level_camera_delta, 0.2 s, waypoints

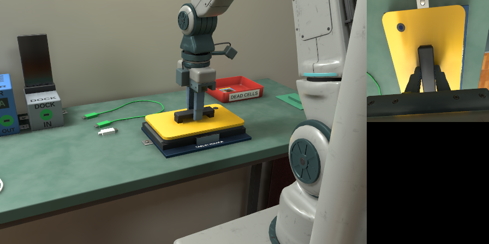R 32 351 840, 0 100 1, 43 1 -90, 25. Base. Camera 409, 1 41 91, 100 -1 0

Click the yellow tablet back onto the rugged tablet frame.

R500499500500500500523
